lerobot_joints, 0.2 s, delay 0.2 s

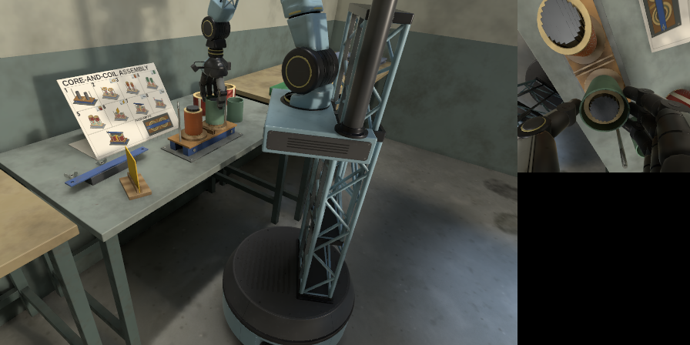R joints 35 19 -1 137 0 24 19, 413 -250 952, 0 -1 -100, 59 -81 1, 75, tips 0 -49 176, 30 41 177, 0 50 178, -30 41 178. Torso joints 533. Base. Camera 137 994 1394, 4 -85 -53, -99 -10 8
{"j1.pos": 34.6, "j2.pos": 18.8, "j3.pos": -0.6, "j4.pos": 136.9, "j5.pos": 0.0, "j6.pos": 23.8, "j7.pos": 18.8, "grip.pos": 49, "thumb_x.pos": 0.0, "thumb_y.pos": -48.9, "thumb_z.pos": 175.8, "index_x.pos": 30.3, "index_y.pos": 40.7, "index_z.pos": 177.4, "middle_x.pos": 0.0, "middle_y.pos": 49.7, "middle_z.pos": 178.4, "ring_x.pos": -30.3, "ring_y.pos": 40.8, "ring_z.pos": 178.0, "t1.pos": 533.3, "forward.pos": 0.0, "left.pos": 0.0, "turn_left.pos": 0.0}

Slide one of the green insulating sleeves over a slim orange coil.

{"j1.pos": 34.5, "j2.pos": 19.9, "j3.pos": -0.7, "j4.pos": 137.2, "j5.pos": 0.1, "j6.pos": 22.3, "j7.pos": 18.7, "grip.pos": 40, "thumb_x.pos": 0.0, "thumb_y.pos": -40.9, "thumb_z.pos": 174.8, "index_x.pos": 30.3, "index_y.pos": 40.3, "index_z.pos": 177.4, "middle_x.pos": 0.0, "middle_y.pos": 39.5, "middle_z.pos": 177.5, "ring_x.pos": -30.3, "ring_y.pos": 39.3, "ring_z.pos": 177.9, "t1.pos": 533.4, "forward.pos": 0.0, "left.pos": 0.0, "turn_left.pos": 0.0}
